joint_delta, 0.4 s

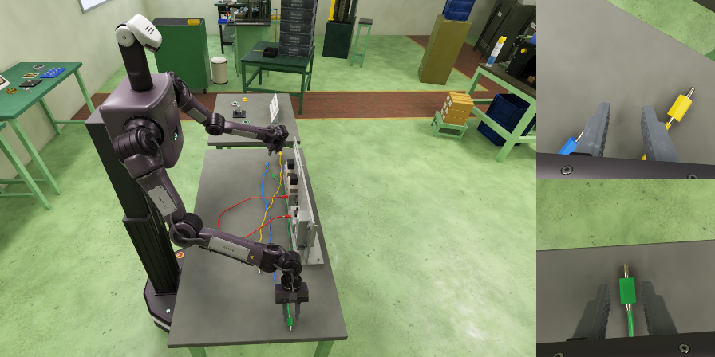R joints 24 25 -4 53 1 -74 81, 546 -522 43, 1 -42 -91, -100 -2 0, 30. L joints 31 18 -12 47 22 -87 93, 543 451 49, -18 38 -91, 91 42 0, 30. Torso joints 911. Base. Camera 428 -965 1060, 5 76 -65, 100 -5 2

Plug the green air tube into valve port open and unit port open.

R519491478434515546506500 B500500500
